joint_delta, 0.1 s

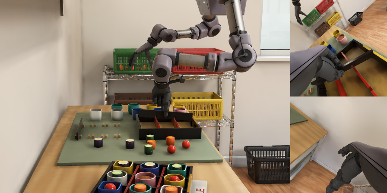R joints -35 45 130 16 -54 34, 340 -380 190, 0 0 -100, 100 0 0, 96, tips 15 -12 123, 26 105 124, 5 106 125, -16 106 122, -40 102 103. L joints -15 23 112 54 -94 -85, 282 292 77, 0 9 -100, 11 99 9, 4, tips 16 -36 124, 21 -54 124, 5 -56 124, -11 -40 66, -27 -38 60. Torso joints 732. Base. Camera 482 1916 478, -7 -98 -20, -100 7 0

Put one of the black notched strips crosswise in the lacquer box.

L498500501500505506496t502491497i499503499m500502501l500500500
